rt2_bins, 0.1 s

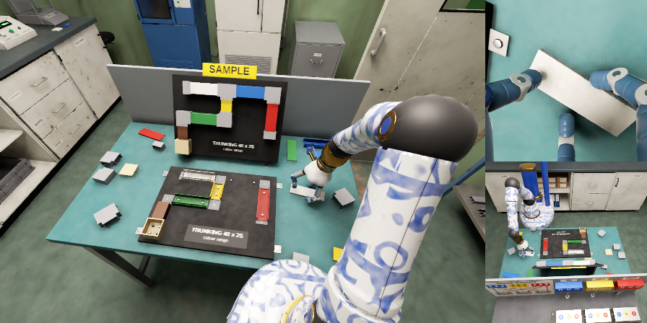R 488 -9 884, 4 22 -98, -18 -96 -22, 53, tips 0 -35 146, 30 17 146, -30 18 146. Base. Camera 17 161 1553, 65 8 -76, 12 -99 0

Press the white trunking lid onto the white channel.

0 128 128 127 128 128 128 169 128 131 128 126 126 128 131 126 128 128 128 128
